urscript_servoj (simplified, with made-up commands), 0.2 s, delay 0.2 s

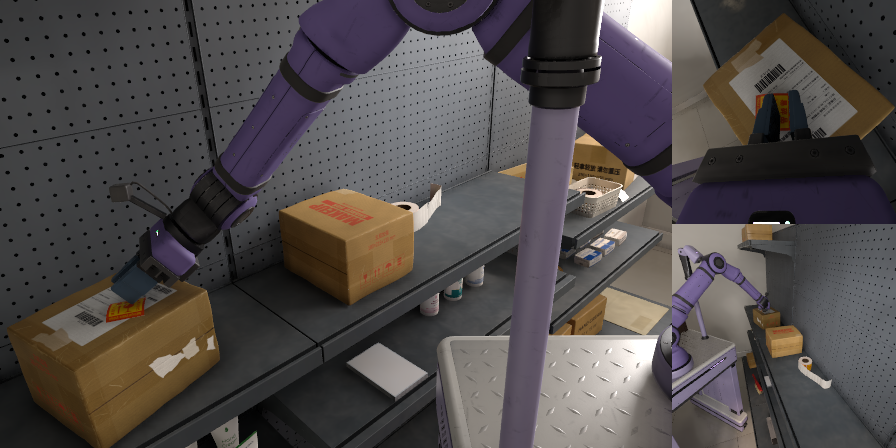R joints -87 47 -14 92 105 38 57, 310 731 163, -35 75 -57, 91 42 1, 15. Camera -276 364 517, 91 9 -41, 7 -100 -6
servoj([-1.5202, 0.8117, -0.2445, 1.5971, 1.8316, 0.6594, 0.9900])
rq_move(214)

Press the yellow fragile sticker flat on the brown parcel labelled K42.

servoj([-1.5115, 0.8011, -0.2198, 1.6008, 1.8222, 0.6402, 0.9925])
rq_move(255)
